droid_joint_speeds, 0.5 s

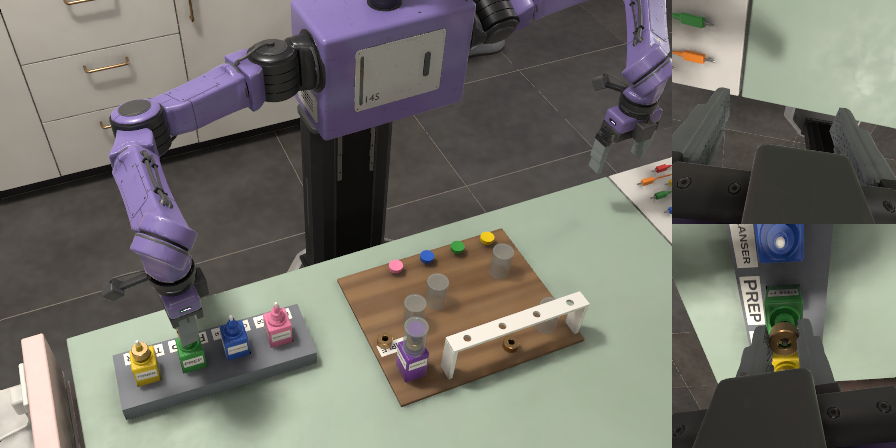R joints 94 79 96 78 -48 -125 -51, 482 -564 987, 0 -1 -100, 100 5 0, 26. L joints 152 70 31 117 -42 -101 67, 432 338 981, 0 0 -100, 0 -100 0, 94. Torso joints 710. Base. Camera 1214 -629 1971, -62 28 -73, 41 91 0

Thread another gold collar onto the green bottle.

[0.03, 0.01, -0.11, 0.00, -0.04, 0.10, 0.74, 1.00, 0.00, -0.01, 0.00, 0.00, 0.00, 0.00, 0.00, 0.00, 0.000, 0.000, 0.000, 0.000]
